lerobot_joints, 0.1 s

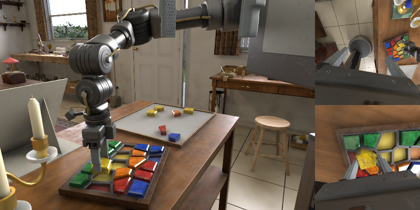R joints 84 16 -109 77 -69 -1 -13, 564 -158 68, 0 0 -100, -26 -97 0, 56. L joints 148 19 -124 125 -49 38 -137, 401 149 418, 0 0 -100, 49 -87 0, 110. Torso joints 784. Base. Camera 506 419 406, -17 -94 -29, -98 18 0
{"right_j1.pos": 83.9, "right_j2.pos": 16.0, "right_j3.pos": -109.1, "right_j4.pos": 77.3, "right_j5.pos": -68.5, "right_j6.pos": -1.1, "right_j7.pos": -12.8, "right_grip.pos": 51, "left_j1.pos": 147.6, "left_j2.pos": 18.8, "left_j3.pos": -124.0, "left_j4.pos": 125.1, "left_j5.pos": -48.9, "left_j6.pos": 37.5, "left_j7.pos": -137.0, "left_grip.pos": 100, "t1.pos": 784.5, "forward.pos": 0.0, "left.pos": 0.0, "turn_left.pos": 0.0}

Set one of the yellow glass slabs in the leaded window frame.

{"right_j1.pos": 82.5, "right_j2.pos": 15.6, "right_j3.pos": -109.7, "right_j4.pos": 75.8, "right_j5.pos": -67.3, "right_j6.pos": -1.7, "right_j7.pos": -13.8, "right_grip.pos": 42, "left_j1.pos": 147.6, "left_j2.pos": 18.8, "left_j3.pos": -124.0, "left_j4.pos": 125.1, "left_j5.pos": -48.9, "left_j6.pos": 37.5, "left_j7.pos": -136.9, "left_grip.pos": 100, "t1.pos": 784.5, "forward.pos": 0.0, "left.pos": 0.0, "turn_left.pos": 0.0}
